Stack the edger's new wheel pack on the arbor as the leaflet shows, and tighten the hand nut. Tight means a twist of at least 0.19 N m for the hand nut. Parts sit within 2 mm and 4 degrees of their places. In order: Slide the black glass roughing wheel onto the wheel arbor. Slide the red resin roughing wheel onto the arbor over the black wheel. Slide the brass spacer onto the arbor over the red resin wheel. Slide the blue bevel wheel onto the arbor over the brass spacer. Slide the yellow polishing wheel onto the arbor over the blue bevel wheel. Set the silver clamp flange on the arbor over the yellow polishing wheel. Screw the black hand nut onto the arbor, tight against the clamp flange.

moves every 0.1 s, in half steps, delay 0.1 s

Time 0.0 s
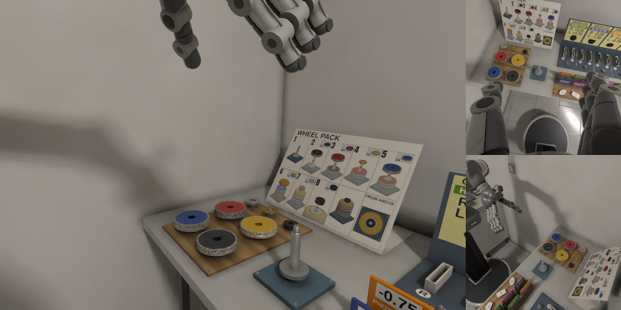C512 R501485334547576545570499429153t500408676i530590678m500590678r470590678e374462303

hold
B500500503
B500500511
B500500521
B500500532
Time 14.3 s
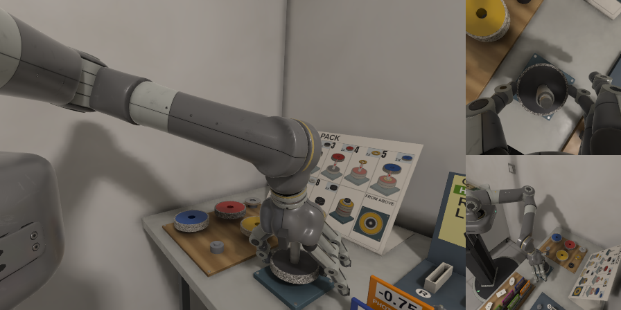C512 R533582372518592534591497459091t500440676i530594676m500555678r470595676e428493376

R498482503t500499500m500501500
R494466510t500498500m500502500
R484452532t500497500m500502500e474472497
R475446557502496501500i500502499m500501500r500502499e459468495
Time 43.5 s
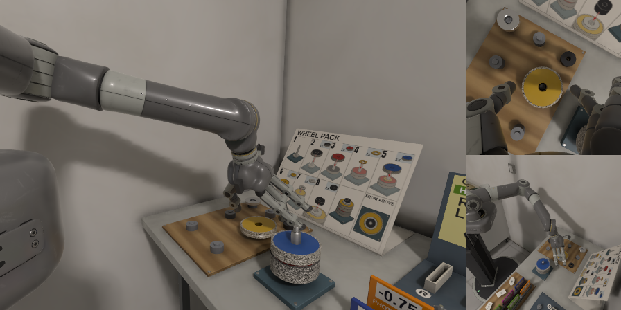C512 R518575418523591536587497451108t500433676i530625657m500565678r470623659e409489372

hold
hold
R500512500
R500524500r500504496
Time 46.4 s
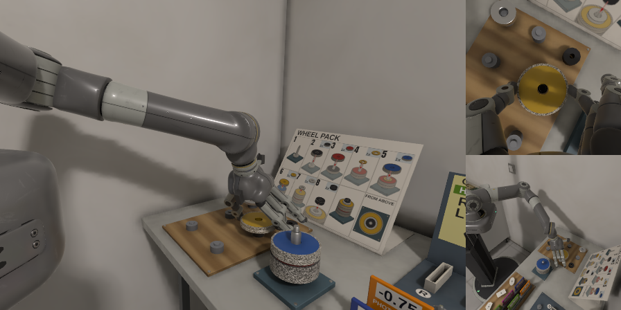C512 R518580418523590536587498450092t500440676i530611668m500555678r470610669e410493371

R510406462500512500500
R515412446500516500500i500493504r500496502
R521422431500518500500
R523432423498518499500r500495503e502456497
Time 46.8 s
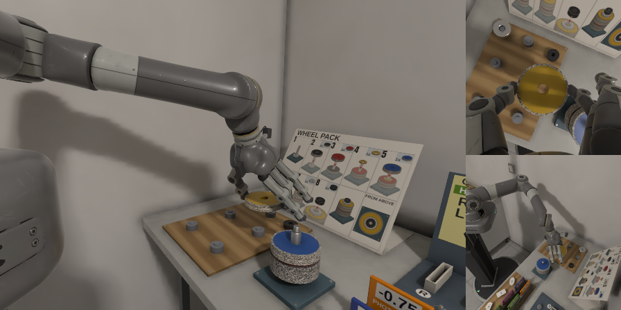C512 R521560408527590534581498442092t500440676i530602673m500555678r470606671e407480371

R525442415498518499500i500497501r500495503e504466498
R526454409499518502500e511470501
R529470404499520502500i500498501e519472504
R529486404500520500500i500496501e522486506
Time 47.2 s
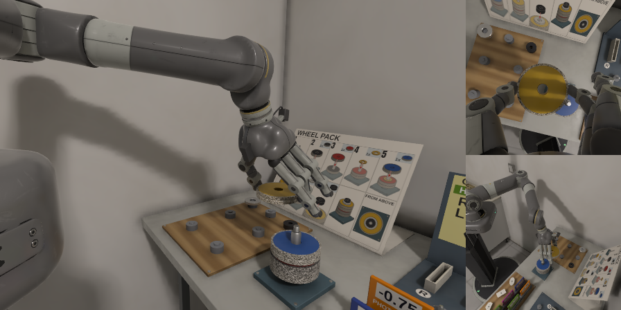C512 R526550392530590530574498432092t500440676i530598675m500555678r470601674e407472370

R525512420498516499500e518506508
R517532441498514499500
R510536466498512499500
R502528488500508500500
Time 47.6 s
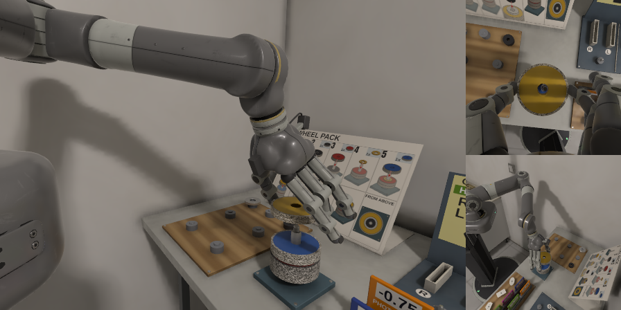C512 R532553373535590525563498423092t500440676i530594676m500556678r470601674e412472372

R497514498500504500500
R498502499
hold
hold
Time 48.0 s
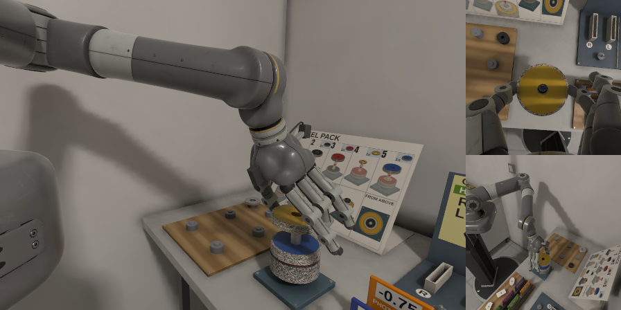C512 R532556373535590525561498421092t500440676i530594676m500555678r470600674e412476372

R503504499
R503510499
R501516498
R498520499
R500520500
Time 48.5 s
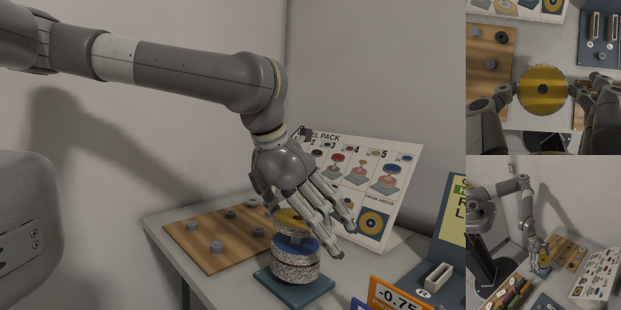C512 R532558372535590525561498421092t500440676i530594676m500555678r470600674e412477373

R500520500
R498520499
R498518499
R500514500
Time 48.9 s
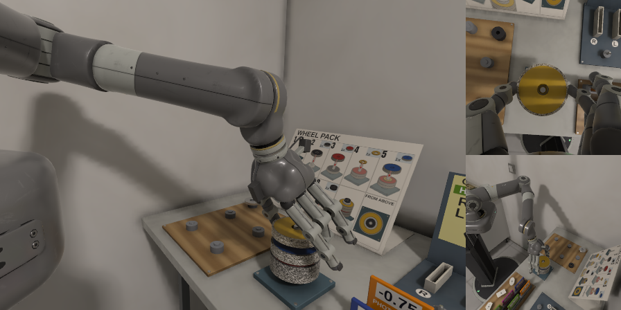C512 R532564372535590525561498421092t500440676i530594676m500555678r470600674e413481373

R500510500
R500506500e502510501
R500504500e498514499
R500502500e503506499
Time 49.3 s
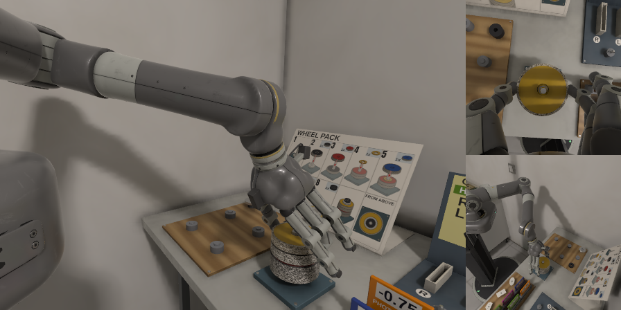C512 R532567372535590525561498421092t500440676i530594676m500555678r470600674e413483373

hold
hold
hold
R500500500t500520499i500502500m500461496r500501499
Rt500511503i500510496m500477501r500507495
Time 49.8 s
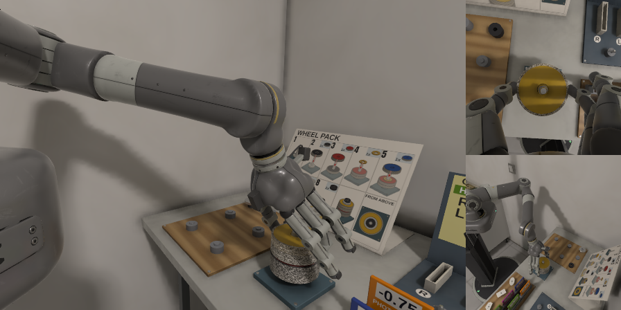C512 R532567372535590524561497421092t500440676i530594676m500555678r470600674e413484373

Rt500487504i500520489m500505505r500514491
Rt500476502i500524485m500527502r500516489
Rt500472498i500520486m500535498r500516489
Ri500513490r500513490
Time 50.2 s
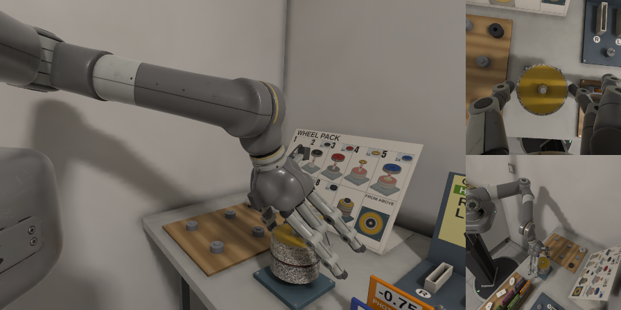C512 R532567372535590524561497421122t500424680i530616664m500569683r470614665e412484373

Rt500489497m500514496
hold
Rt500496499
R501490498t500507500m500492500
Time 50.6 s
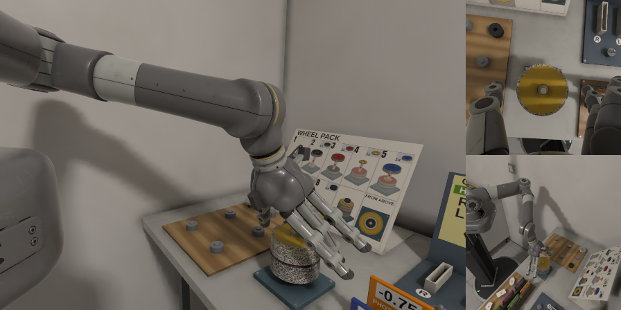C512 R532567372535590525561497421153t500408676i530623659m500590678r470624657e413484373

R501474498t500511500m500488500
R499458511m500489500
R495448529t500509499m500490500
R491456557t500507499m500489500e477480492
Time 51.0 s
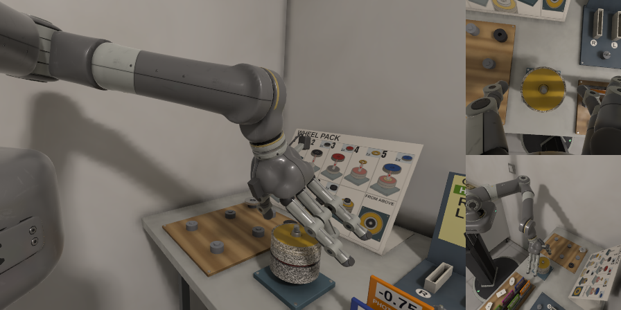C512 R532560374535590525561498421136t500419677i530623659m500578679r470625657e412480373

R488480585500502500500t500507499m500489499e473506491
R486500602t500507499m500490499e474520492
R484508606501502498500t500507500m500489500e479524493
R485512604t500507500m500487500e484532496
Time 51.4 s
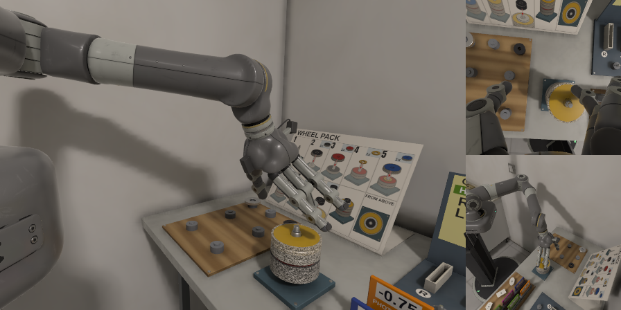C512 R529556391535590524560498420117t500426676i530623659m500566678r470625657e407479371

R485510604503502499500t500508500m500487500
R485512604504502498500t500509500m500488500
R484516601502502497500t500509500m500488500
R483514603t500509500m500495500e512534502
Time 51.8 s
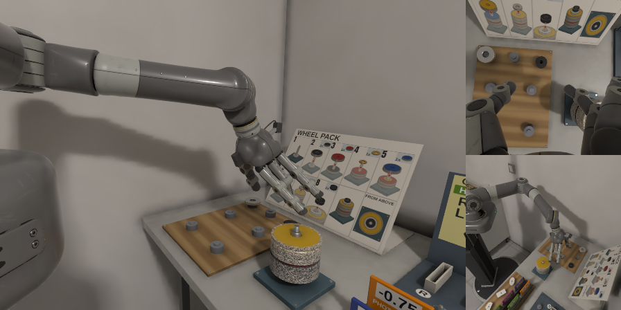C512 R525560417537590524559497419092t500435676i530623659m500550678r470625657e406485370

R485516604503502499500t500509500m500495500e516536504
R485520604504502498500t500510500m500497500e522532506
R486520602504502498500t500510500e528530507
R484520601t500510500m500498500e537528507
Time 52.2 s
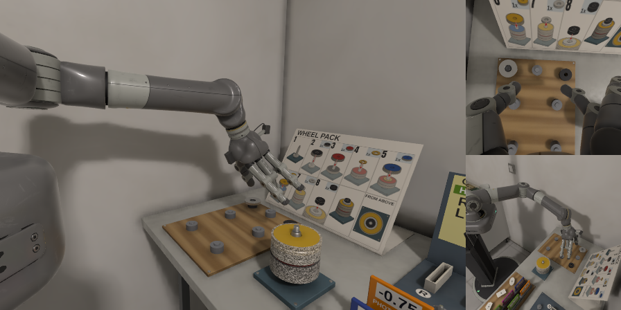C512 R522563437539589524557497418078t500444676i530623659m500545678r470625657e410493372

R485528600503502499500t500502500i500501499m500495500e544534507
R488530594504502498500t500510499i500499501m500481497r500497502
R490538579t500501500i500502498m500499500r500500499
R492536555t500512499i500500499m500489498r500499501
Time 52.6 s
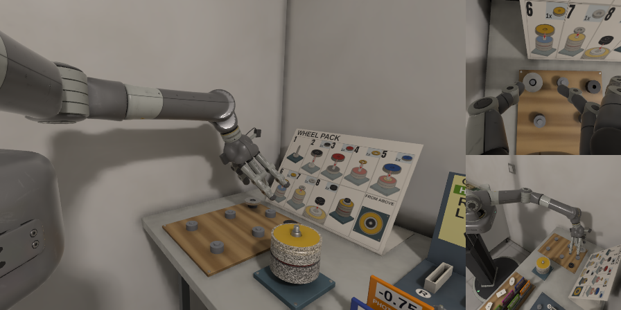C512 R518570461540588523555497417058t500453676i530622659m500534677r470623659e420499374

R498534524504500500500t500501500i500503497m500510501r500503498
R501522507i500504496
R500510500i500503497
R501502498i500503497
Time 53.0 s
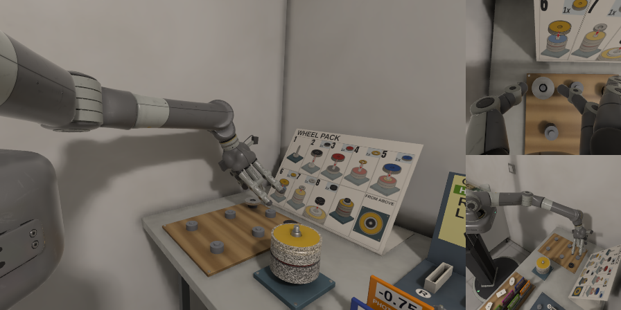C512 R517576467540588525555498416060t500456676i530621660m500540678r470624657e426503374

Ri500503497
Ri500503497
R500506500
R501518498
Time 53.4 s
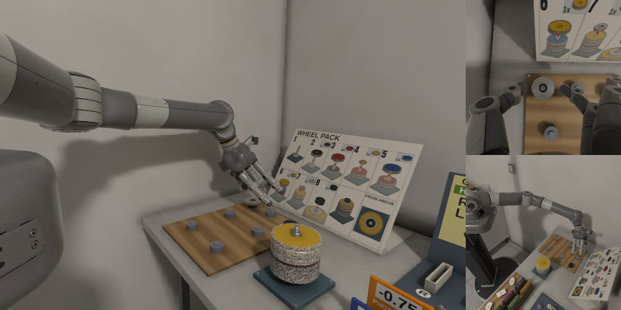C512 R517576466540588525555499416063t500456676i530620662m500542678r470624658e426503374

R502528497i500503497
R501532498i500503497e505522496
R500528500i500503497
R500520500i500504497
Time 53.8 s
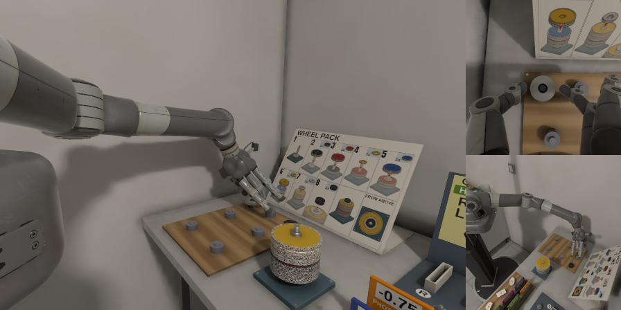C512 R517583466540588525555498416064t500455676i530617664m500542678r470624658e427506374

R500510500
R500504500
Ri500505496
Ri500505496
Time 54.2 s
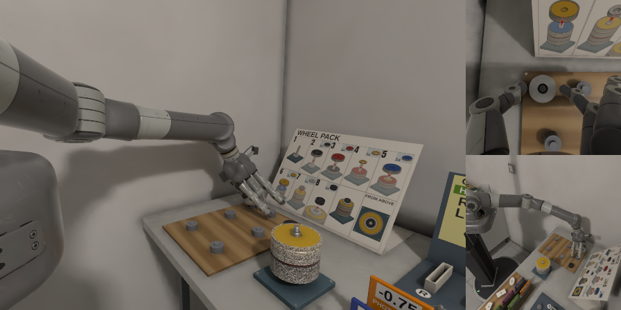C512 R517585466540588525555499416064t500455676i530620661m500542678r470624658e428508373

Ri500504496
Rt500505500m500495500
hold
Rt500505500
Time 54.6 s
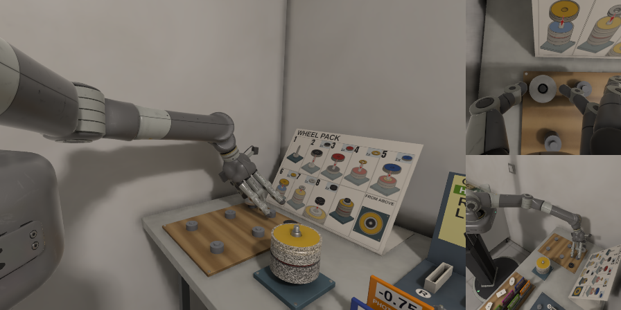C512 R517585466540588525555499416060t500457676i530621660m500540678r470624658e428508373

Rt500505500m500496500
Rt500505500m500496500
Rt500499500m500496500
Rt500503499i500504497m500495499r500500499
Rt500507499i500500499m500490498r500497503
Rt500511498i500496503m500486497r500493506
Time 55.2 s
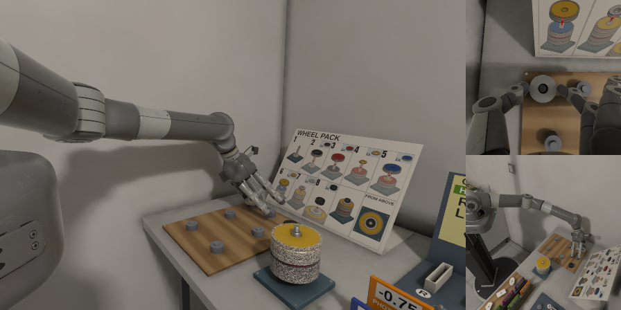C512 R517585466540588525555499416053t500460676i530621661m500536678r470623658e428508373

Ri500492506r500492506
R499492497t500511498i500492506m500485497r500491507
R501476494i500492506r500492506
R503458479i500492505r500492505
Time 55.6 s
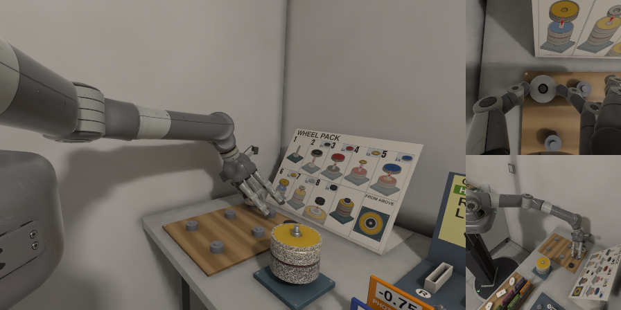C512 R517584466540588525555499416051t500462676i530616664m500536678r470615665e427508373

R508446449i500492505r500496503e454474497
R509442427500498500500i500492505m500484496r500498501e441468494
R512444415i500492505r500497502e444464493
R514452407498498499500i500492505r500499501e451462493
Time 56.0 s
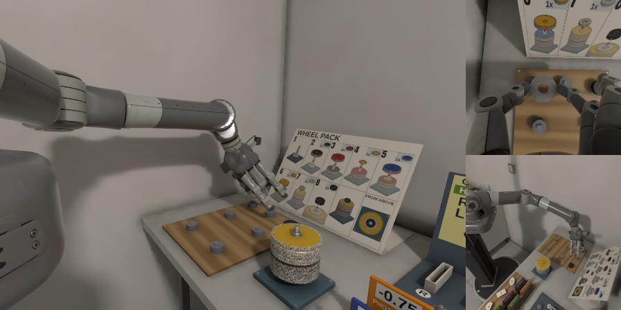C512 R519573456540588526556499417050t500462676i530606671m500536678r470609670e418501373

R515456405498496499500e458464492
R516460403497496501500e467466493
R516462403497496501500
R516464403497496501500
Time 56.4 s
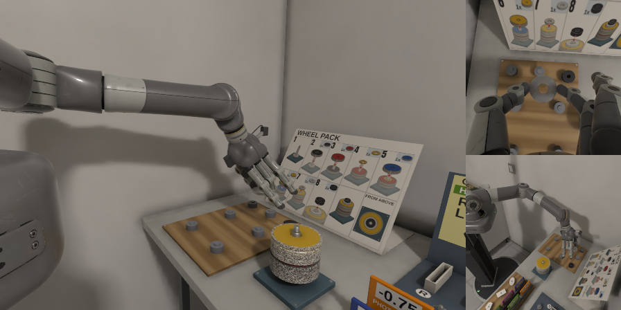C512 R522563435540588528558499419050t500462676i530598675m500536678r470605672e407494371

R515466400497496501500e486464497
R515468400498496499500
R515470400498496499500
R516474399499496502500
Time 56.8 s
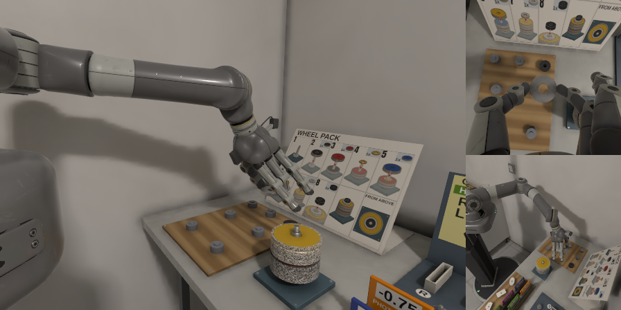C512 R525557416539588528561499421050t500462676i530598676m500536678r470606672e403485369

R516476399499496502500e510462503
R517482397497496501500e516468504
R514488398497496501500e524470507
R515498405e532478509
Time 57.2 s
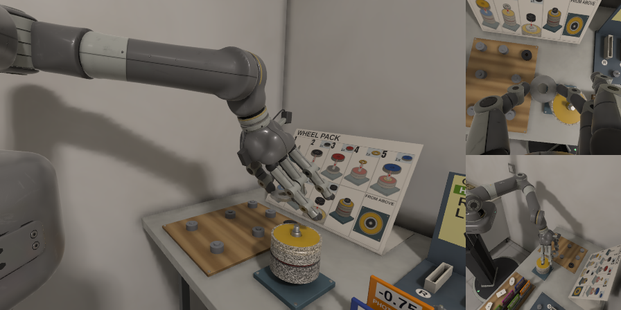C512 R528551394538588530564499423050t500462676i530598676m500536678r470606672e405477370

R514512418500498500500e534488510
R510524441e525504509
R505528471497498501500i500501499e517516507
R500520491
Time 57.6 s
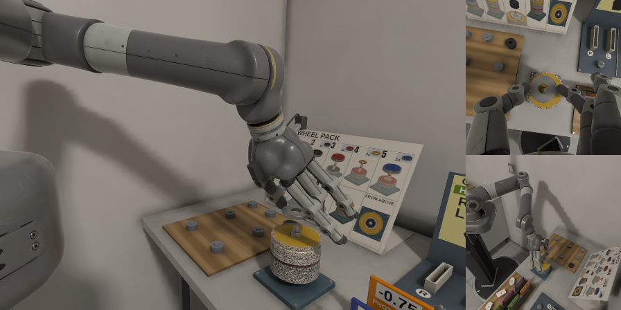C512 R532553373537588531566499425050t500462676i530598676m500536678r470606672e411474372

hold
R500502500i500498500
R500500500
Ri500497501
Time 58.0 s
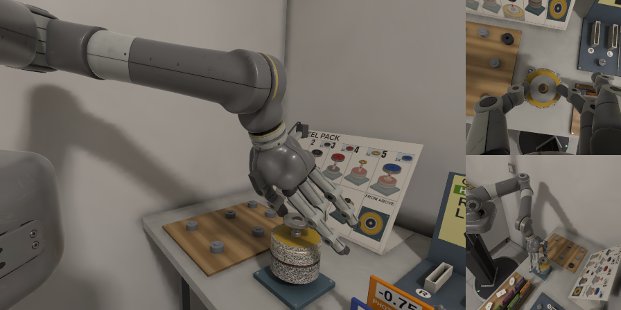C512 R532556372536588530567498425050t500462676i530598675m500536678r470606672e412476372

R500502500
R500506500
R500512500
R500516500
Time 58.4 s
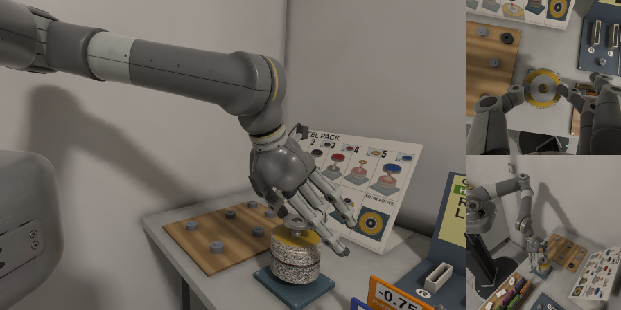C512 R532557372536588530566498425050t500462676i530595676m500536678r470606672e412477373

R500514500
R500510500
R500508500
R498506499
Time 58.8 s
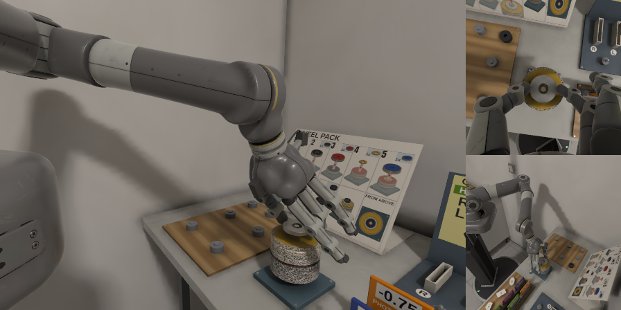C512 R532560373536588530566498425050t500462676i530595676m500536678r470606672e412479373

hold
R500500500
hold
hold
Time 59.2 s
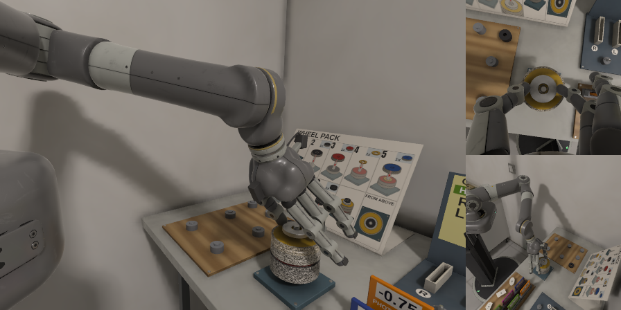C512 R532561373536588530566498425050t500462676i530595676m500536678r470606672e412480373

hold
Rt500505499m500492498r500501499
R500494500t500501500m500499500r500501500
R502484505t500498500m500501500
R503476515t500496500m500506501r500502499
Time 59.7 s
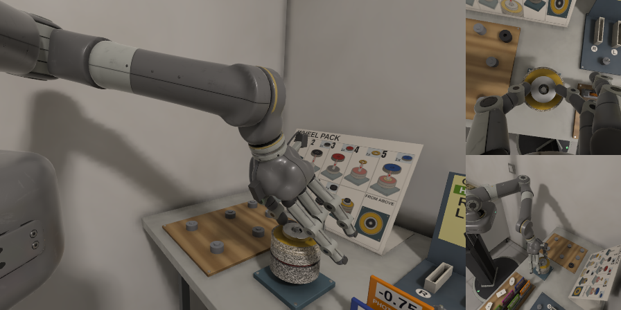C512 R532561373536588530566498425047t500463676i530595676m500533677r470604673e412479373

R508476543500498500500t500494500i500514493m500507500r500510493
R514480572500496500500i500520489r500512491e504496500
R519492589500494500500i500522486r500514489e514506503
R520504594499492502500i500515489m500501500r500510492e519510506
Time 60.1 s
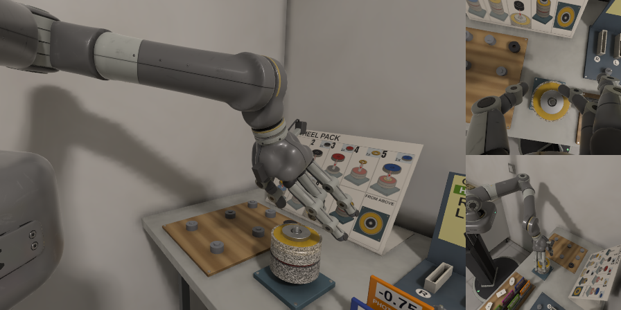C512 R534556385536588531568498427058t500459676i530610669m500540678r470614666e412476373

R520512594500490500500i500511491r500508493e526516508
R519518591502490501500e527524509
R518526591502490501500i500504496e532530509
R519536589502490501500i500502498
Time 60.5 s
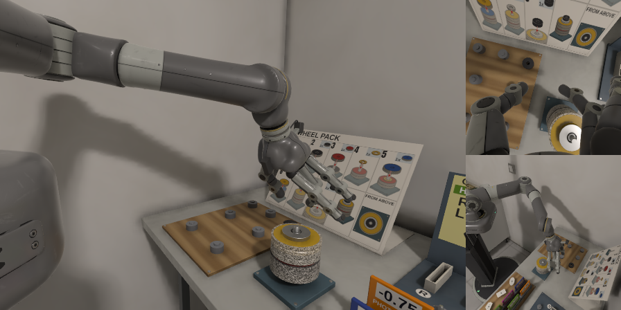C512 R538559406532589533573499432060t500458676i530623658m500541678r470623658e418480374

R516546585502490501500r500501499
R514554577500490500500
R512558555500490500500i500501500e533546503
R507558532502492501500
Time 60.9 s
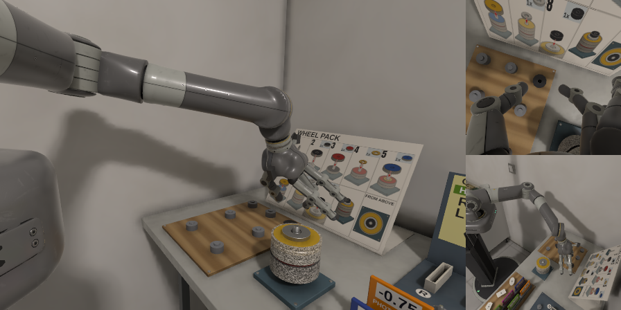C512 R541568422529589534577499437060t500458676i530624657m500541678r470624657e427487376

R504546514503494499500
R501530503503496499500
R498514499
hold
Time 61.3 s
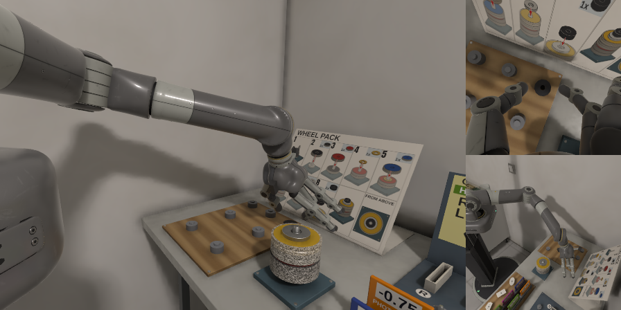C512 R542578427527589536580500441060t500458676i530625657m500541678r470624657e431493376

hold
hold
R500512500t500501500m500498500
R500526500t500504499i500498501m500493499r500498502
R500532500t500501500i500499500m500499500r500500501
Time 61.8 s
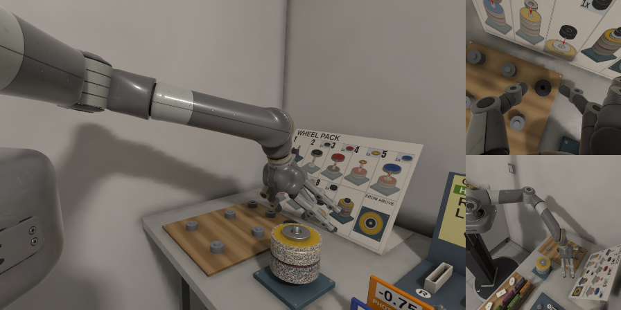C512 R542579427527589536580500441059t500458676i530625657m500540678r470624657e431494376

R500532500t500505499i500499501m500494499r500498502
R500524500t500501501i500504497m500500501r500501499e504524498
R500516500t500503500i500504496m500495500r500499501e501516498
Rt500500501i500504496m500502501r500502499e500504500
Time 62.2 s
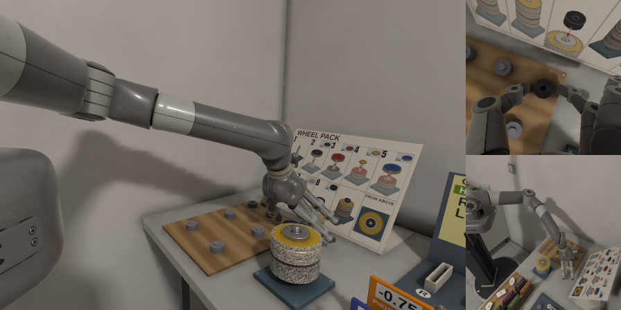C512 R542586427527589536580500441052t500461675i530620661m500536677r470623658e432498376

Ri500504496
R501500498i500503497
hold
Ri500503497
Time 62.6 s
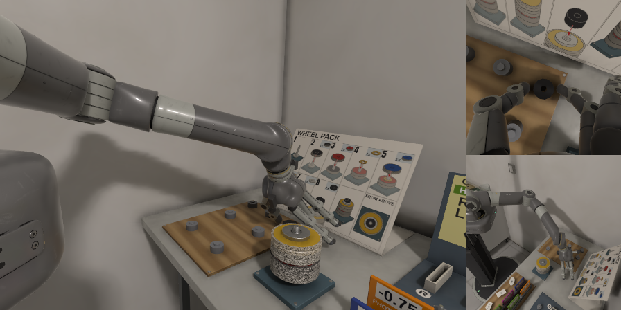C512 R542587427527589536580500441053t500461676i530621661m500537678r470624658e432499376

Ri500503497
Rt500505500i500505495m500495500
hold
Rt500505500m500495500
Rt500506500m500495500
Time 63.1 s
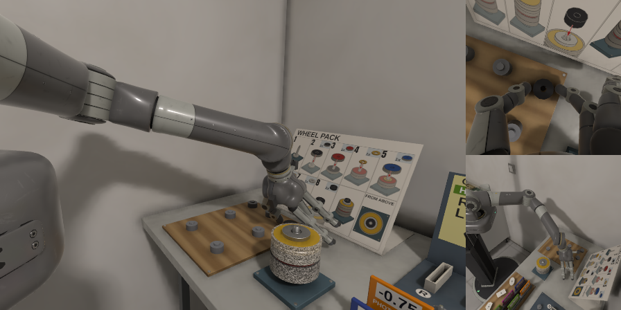C512 R542587427527589536580500441047t500464676i530619662m500534678r470624658e432499376

Rt500506500m500495500
Rt500505500m500495500
Rt500501500m500498500
Rt500504499i500504496m500493498r500499500
Rt500508497i500500499m500487496r500496504
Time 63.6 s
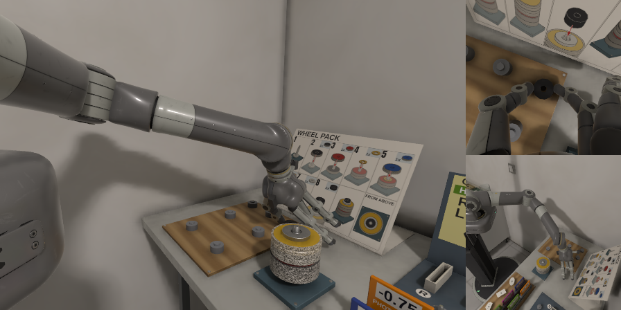C512 R542587427527589536580500441038t500469676i530619662m500530679r470624658e432499376

Rt500510497i500496503m500484495r500492506
R500490500i500494504r500492506
R498476499t500510497i500495503m500484495r500492506
R497454489i500498502r500492505
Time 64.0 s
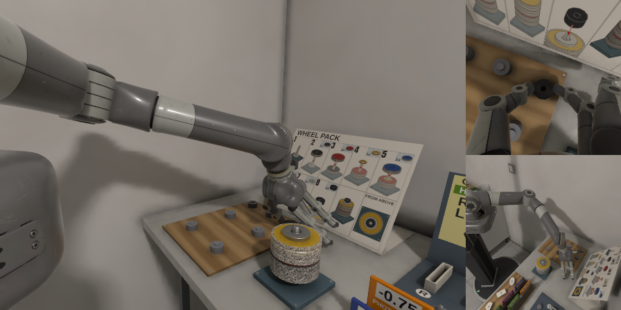C512 R542586427527589536580500441036t500470676i530612668m500529678r470615665e432498376

R494432469i500501499r500492505e480458503
R489422450500502500500i500502498r500493505e474450501
R486424435499504502500r500492505e470446499
R486434423499504502500i500495503r500494503e471450498
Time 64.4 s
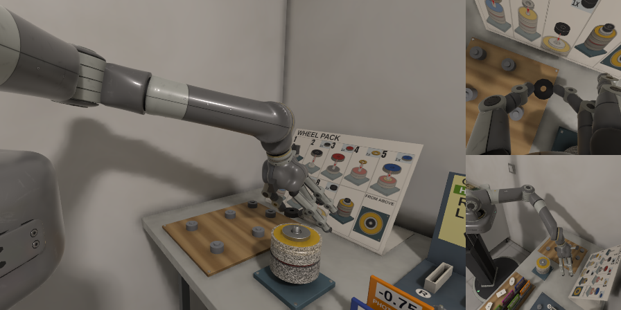C512 R541575422527589537580500440036t500470676i530608670m500529678r470607670e427490376

R486440416497504501500i500493504r500500499
R483448412497504501500i500493504r500500499
R482454407499506502500r500496502e476456493
R483458405499506502500i500496502r500493503e483460493
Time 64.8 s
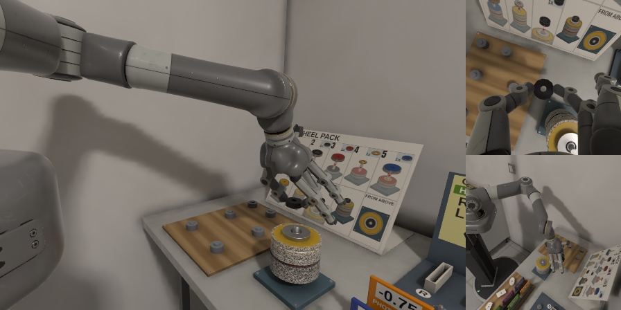C512 R537559402529589535578500437036t500470676i530602673m500529678r470603673e421478375

R482466402499504502500e485458494
R482478407499504502500e494464494
R485490418499504502500i500498501r500498501
R489504439497504501500
